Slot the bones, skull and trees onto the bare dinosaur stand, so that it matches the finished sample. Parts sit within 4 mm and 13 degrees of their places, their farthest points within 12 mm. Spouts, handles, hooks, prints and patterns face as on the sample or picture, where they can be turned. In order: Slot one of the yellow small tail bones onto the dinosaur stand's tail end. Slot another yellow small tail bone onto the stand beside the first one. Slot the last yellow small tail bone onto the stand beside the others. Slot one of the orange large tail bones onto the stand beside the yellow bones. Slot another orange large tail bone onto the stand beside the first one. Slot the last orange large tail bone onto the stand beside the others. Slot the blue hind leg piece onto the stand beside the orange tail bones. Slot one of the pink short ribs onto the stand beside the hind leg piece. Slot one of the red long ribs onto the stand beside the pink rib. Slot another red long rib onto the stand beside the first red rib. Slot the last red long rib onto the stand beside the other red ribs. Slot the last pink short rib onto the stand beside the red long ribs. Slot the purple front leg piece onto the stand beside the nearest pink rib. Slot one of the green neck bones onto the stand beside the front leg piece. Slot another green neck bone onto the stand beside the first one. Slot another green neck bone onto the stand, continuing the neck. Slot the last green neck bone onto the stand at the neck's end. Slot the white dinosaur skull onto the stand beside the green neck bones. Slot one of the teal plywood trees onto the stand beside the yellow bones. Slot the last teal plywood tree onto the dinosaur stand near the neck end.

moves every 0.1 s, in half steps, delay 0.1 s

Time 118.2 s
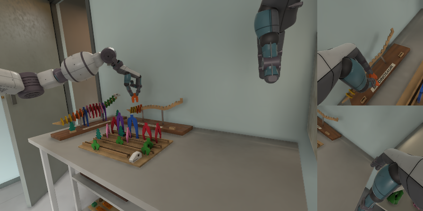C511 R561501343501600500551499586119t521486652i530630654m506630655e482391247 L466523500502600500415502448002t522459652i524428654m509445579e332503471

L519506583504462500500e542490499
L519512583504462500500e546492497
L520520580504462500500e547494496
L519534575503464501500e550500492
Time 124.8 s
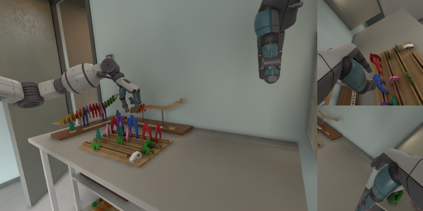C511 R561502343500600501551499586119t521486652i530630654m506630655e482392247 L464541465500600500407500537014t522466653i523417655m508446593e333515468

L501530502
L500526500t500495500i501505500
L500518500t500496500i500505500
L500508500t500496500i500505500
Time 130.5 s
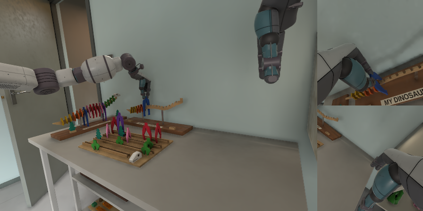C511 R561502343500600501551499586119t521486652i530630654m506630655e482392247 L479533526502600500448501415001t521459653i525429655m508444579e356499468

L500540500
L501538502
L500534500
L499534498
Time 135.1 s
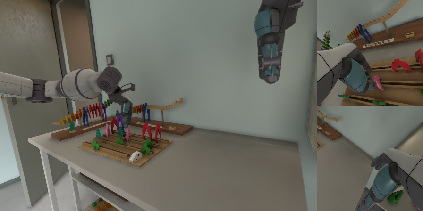C511 R561502343500600501551499586119t521486652i530630654m506630655e482392247 L459557454500600500490500401014t521466653i523418655m509446593e348512467

L500526500t500495500i501504500
L500518500t500496500i501504500
L500510500t500496500i501504500e500500500
Lt500496500i500504500e501494502
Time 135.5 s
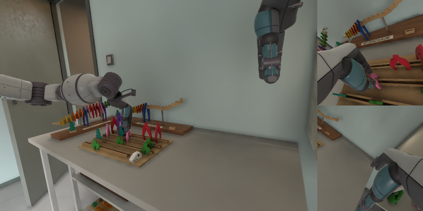C511 R561502343500600501551499586119t521486652i530630654m506630655e482392247 L459562454501600500490500400006t522460653i524423655m509446593e347515466

Lt500496500i500504500
Lt500498499i500501499
Lt501495498i501505498m500500498
Lt500494498i501506498m500501496
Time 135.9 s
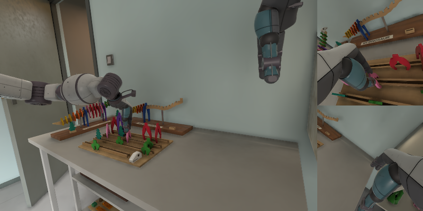C511 R561502343500600501551499586119t521486652i530630654m506630655e482392247 L459562454501600500490500400002t522458654i524425655m509446593e347514466

Lt500493498i501507498
Lt500492498i501508498m500500496
Lt501492498m500500496
L500496500m500500496
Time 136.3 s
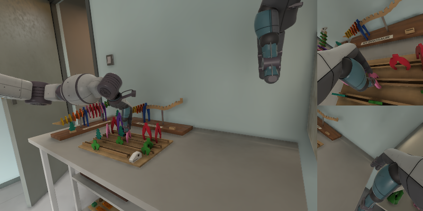C511 R561502343500600501551499586119t521486652i530630654m506630655e482392247 L459562454501600500490500400001t521457653i524426654m509446589e347514466

L500480500i501508498m500500496
L503460505m500500496
L508440521500504500500
L514426541500508500500m500500496e500452514
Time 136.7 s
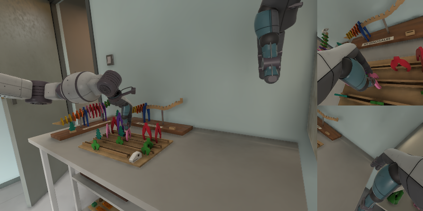C511 R561502343500600501551499586119t521486652i530630654m506630655e482392247 L459558455501600500490500400001t521457653i524426655m509446583e348513467

L521426563501512502500e496444517
L526434578500514500500e494448513
L530442588502516499500m500498498e492456510
L530448592502518499500e494462509
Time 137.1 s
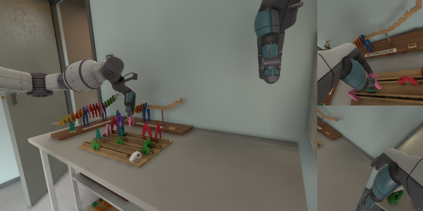C511 R561501343500600501551499586119t521486652i530630654m506630655e482392247 L464543467500600500482500402001t521457653i524426655m509446580e347502470

L531454594502518499500e497466507
L532460596503518498500e500470504
L533462597502518496500e507474503
L533470600502518496500e508478502
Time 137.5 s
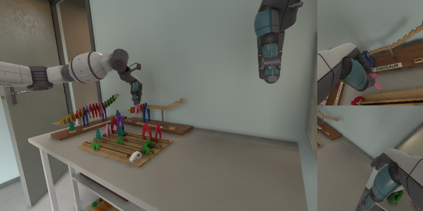C511 R561501343501600501551499586119t521486652i530630654m506630655e482391247 L471533487500600501469501405002t521457653i524426655m509444578e348494471

L534472602502518496500e514480500
L535476601503518498500e524484497
L532482596503518498500e526488496
L530490588505516497500e527492495
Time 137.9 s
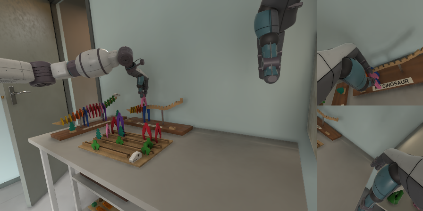C511 R561502343501600500551499586119t521486652i530630654m506630655e482392247 L478527508500600502457502410002t521457653i524426655m509444578e352489471

L521508563502512496500e518500495
L511518536502508496500
L504516514
L502508503
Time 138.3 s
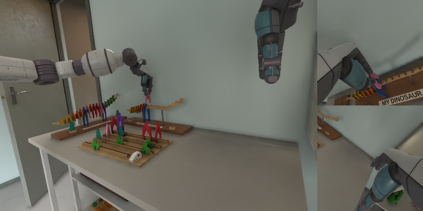C511 R561502343500600500551499586119t521486652i530630654m506630655e482392247 L483527522502600503449503414002t521457653i524426655m509444578e356488470

hold
hold
L501504497t502488496i502512496m500500501
L501510494498502501500t502486496i502514496
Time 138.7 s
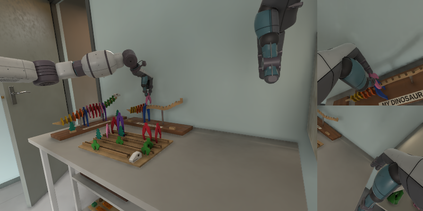C511 R561502343500600501551499586119t521486652i530630654m506630655e482392247 L483528522503600503448504414002t521457653i524426655m509444578e356489470

L502530496i502514495
L502548499498502501500t502486496
L500558500
L500554500m500500499
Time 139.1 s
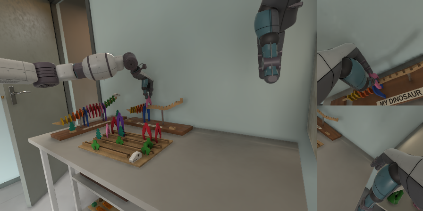C511 R561502343500600501551499586119t521486652i530630654m506630655e482392247 L484534522502600502447503415001t521457653i524427654m509444579e357492469

L500544500
L500530500e497508499
L500524500
L500518500
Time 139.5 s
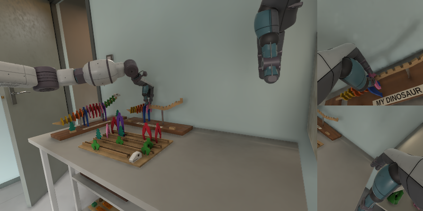C511 R561501343500600501551499586119t521486652i530630654m506630655e482392247 L484543522502600502447503415001t521457653i524427654m509444578e356496469

hold
hold
hold
L502512499t501493498i501507498
L500510500t500499500i500500501
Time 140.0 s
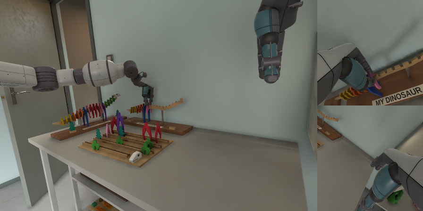C511 R561501342501600501551499586119t521486652i530630654m506630655e482392247 L484543522502600502447503415001t521457653i524427654m509444578e356497469

Lt500501500i500499500
L501508502
Lt500501500i500499499
L502502499t501501500i500498500
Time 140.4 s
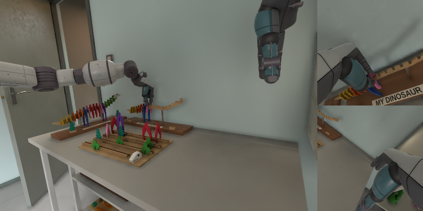C511 R561501342500600501551499586119t521486652i530630654m506630655e482392247 L484543522502600502447503415003t520458653i524425654m509444578e356497469

L500488500t500506500i499494500m500500501
L499470498t501509500i499491500m500500502
L485452491500498500500i499494500m500502508
L464448478500496500500t501504500i500498500m500503510
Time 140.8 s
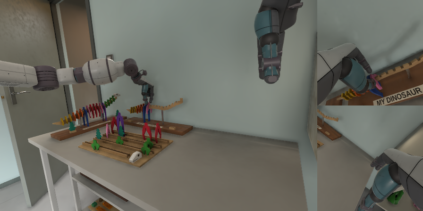C511 R561502343500600500551499586119t521486652i530630654m506630655e482392247 L483539521502600502447503415013t521464653i523418654m509444580e356495469

L437466464498494501500m500502509e436488515
L417492455498492501500m500500506e417498515
L410510451498490501500m500499504e408508511
L407516447497492502500e412512506
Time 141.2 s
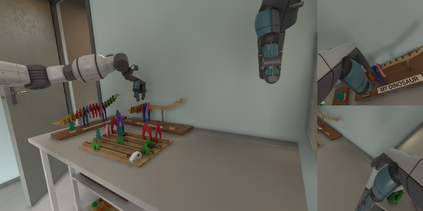C511 R561502342500600501551499586119t521486652i530630654m506630655e482392247 L469534513502600503452503413014t522467653i523418654m509446590e343493472

L409518446497492502500m500499502e414512503
L410522448497490502500e416514499
L412530447497490502500e421516495
L414532450497492502500e422514493
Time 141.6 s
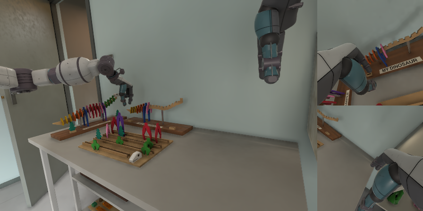C511 R561502343500600501551499586119t521486652i530630654m506630655e482392247 L450538502501600502458502409015t522467653i523418654m509445593e324496473

L422542455497494502500
L433544462497494502500
L455544474
L478534488498498504500
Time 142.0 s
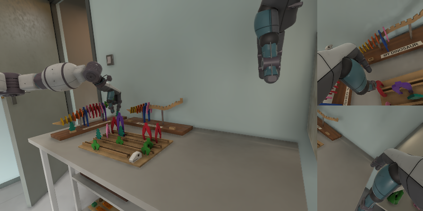C511 R561501343500600501551499586119t521486652i530630654m506630655e482392247 L434546493501600501462501408015t522467653i523418654m509445593e308501471

L492522495
hold
hold
hold
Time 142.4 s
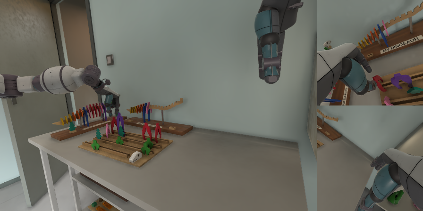C511 R561502343500600501551499586119t521486652i530630654m506630655e482392247 L432550492500600500463500407015t522467653i523418654m509445593e306503470

hold
hold
L500510500501496497500
L500518500
L497526499500496500500t500496500i500503500e499506498
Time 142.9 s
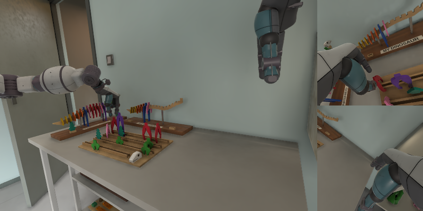C511 R561502343500600501551499586119t521486652i530630654m506630655e482392247 L432551492500600500464500407015t522467653i523418654m509445593e306503470

L498528501500498500500
L500524500
L500518500t500497500i500503500
L500508500
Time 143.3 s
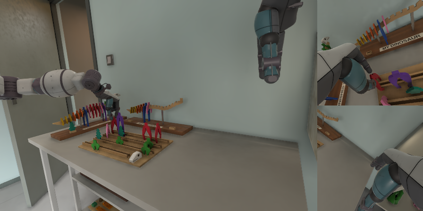C511 R561502343500600501551499586119t521486652i530630654m506630655e482392247 L432556492501600500465500406010t522463653i523420654m509445593e306505469

Lt499497500i500503500
Lt499497500i500503500
Li500503500
Lt500497500i500503500
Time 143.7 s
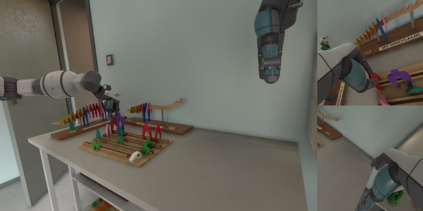C511 R561502343500600501551499586119t521486652i530630654m506630655e482392247 L432557492501600500465500406005t521460653i524423654m509445593e306506469

Lt500496500i500504500
Lt500501500
Lt500499500i500501500
Lt501496499i501504499m500500499
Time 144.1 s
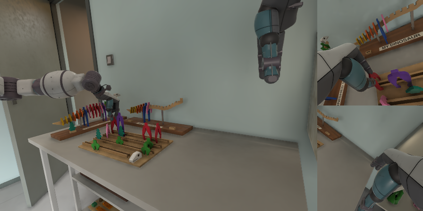C511 R561502343500600501551499586119t521486652i530630654m506630655e482392247 L432557492501600500465500406004t521460653i524426655m509445593e306506469

L500498500t501491498i501507498m500501496
L500482500t501490497i501509497
L504462502m500500496
L516436506500502500500t501491498i502509497m500500496e515468509
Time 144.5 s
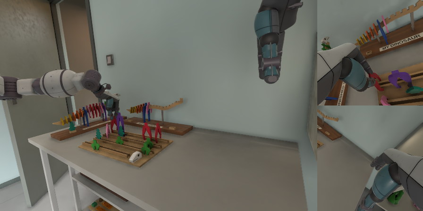C511 R561502343500600501551499586119t521486652i530630654m506630655e482392247 L432555493501600500465500406001t521458653i524427655m509446589e306505469

L530420514m500500496e530460514
L550414523500504500500m500500496e550458516
L564422530501506502500
L576426537503508501500m500500496
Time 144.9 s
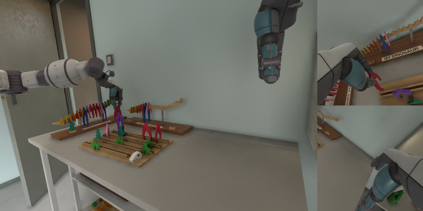C511 R561501343501600500551499586119t521486652i530630654m506630655e482392247 L440538496501600500463500407001t521457653i525427655m509446584e312498472

L578436538502508499500
L584442539503508498500m500500496e581470505
L587448540503508498500e582468502
L589452543503508498500e584470499
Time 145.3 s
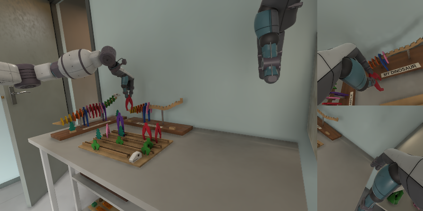C511 R561501343501600500551499586119t521486652i530630654m506630655e482392247 L457524504501600501457501410001t521457653i525427655m509446580e329491473

L590458545503508498500m500498499e588474494
L593462545503508498500e590474488
L592470544503508498500e592476484
L578494538503508498500e575490483
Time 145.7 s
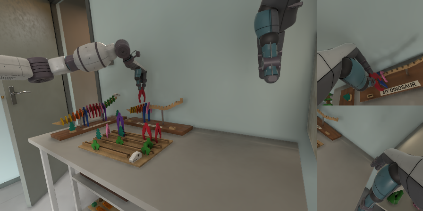C511 R561501343501600500551499586119t521486652i530630654m506630655e482391247 L477515514501600502452502412002t521457653i525427655m509444579e348484472

L561518530503506498500e559506484
L535534518e531518490
L511538507e505520497
L498528504503500498500e489512502
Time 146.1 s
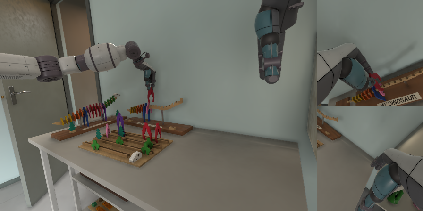C511 R561502343500600500551499586119t521486652i530630654m506630655e482391247 L489519518501600502449503414002t521457653i525427655m509444579e362484468

Le494508502
hold
hold
L502504496500498500500t502489497i501510497
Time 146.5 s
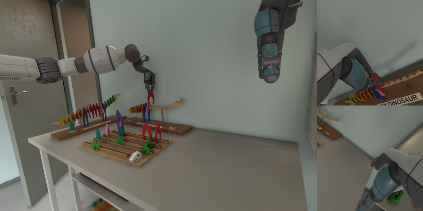C511 R561501343501600501551499586119t521486652i530630654m506630655e482392247 L488521519502600504449504414002t521457653i525427655m509444579e361486468

L503510493500496500500t503485495i502514495
L501528494i502515495
L499544498t502485495
L498558501e494524499
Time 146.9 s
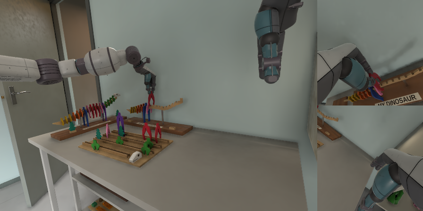C511 R561502343500600501551499586119t521486652i530630654m506630655e482392247 L489525518502600504450504413001t522457653i525427655m509444579e362488468

L500564500e494522499
L500558500e499526498
L500550500e498526497
L500536500
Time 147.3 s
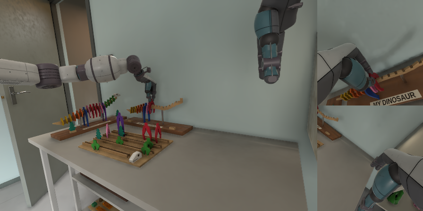C511 R561502343500600501551499586119t521486652i530630654m506630655e482392247 L489538518502600504450504413001t521457653i524427655m509444579e361493468

L500528500
L500522500
L500518500
hold
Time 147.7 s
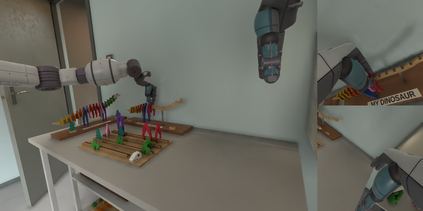C511 R561501342501600501551499586119t521486652i530630654m506630655e482391247 L488542518502600504450505413001t521457653i524427655m509444579e361496467

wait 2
L500514500t502489497i501512497
L500512500t501496499i501504499
L500510500t500501500i500499500
L500508500
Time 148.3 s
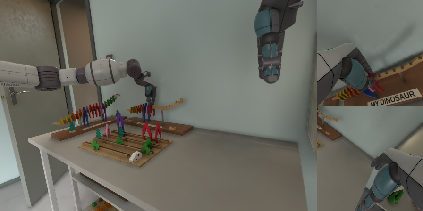C511 R561502342500600501551499586119t521486652i530630654m506630655e482392247 L488542518503600504450505413001t521457653i524426655m509444579e360496467

Lt500501500i500499500
L500502500t500501500
L500488500t500504500i500497500
L502470496t501509500i499493499m500502503
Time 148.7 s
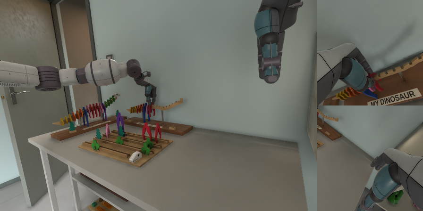C511 R561502342500600501551499586119t521486652i530630654m506630655e482392247 L488542518502600504450505413003t521458653i524425655m509444579e360496467

L504452481498498501500i499493499m500501504
L506448461t501505500i499495500m500500507
L509466433500496500500m500500507e507482503
L513492409498494501500m499500508e504494500
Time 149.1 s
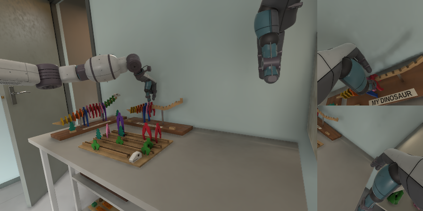C511 R561502343500600500551499586119t521486652i530630654m506630655e482391247 L489534514502600503451504413014t521466653i523418654m509445583e361493468

L514508399498494501500i500501500m499499504e512506497
L516510398498492501500m500500503e517510494
L515516396497492502500m500500502e522512491
L515518396497494502500m500501503e529512489
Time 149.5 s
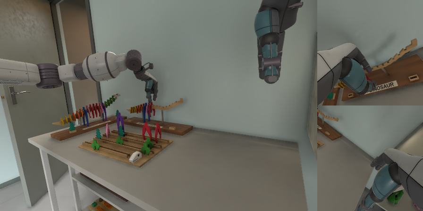C511 R561502343500600500551499586119t521486652i530630654m506630655e482392247 L491533493502600503455504411015t522467653i523417655m508445590e362493467

L516520398497494502500
L514522399498494504500
L515526400498494504500
L514534403498494501500e536520482
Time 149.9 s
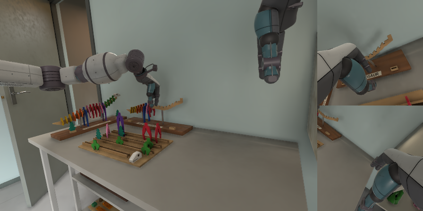C511 R561502343500600500551499586119t521486652i530630654m506630655e482392247 L494537471501600501460502409014t522467653i523418655m508446593e368497465

L513540412498494501500e533522481
L509540425498496501500e530524481
L507538451
L503534475498498501500
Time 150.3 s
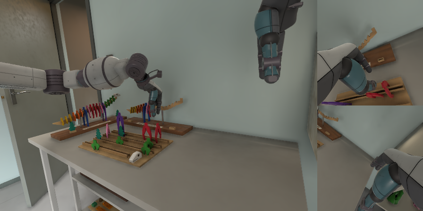C511 R561501343500600500551499586119t521486652i530630654m506630655e482392247 L496545452501600501463501407014t522467653i523418655m508446593e375502461

L501520490
hold
hold
hold
hold
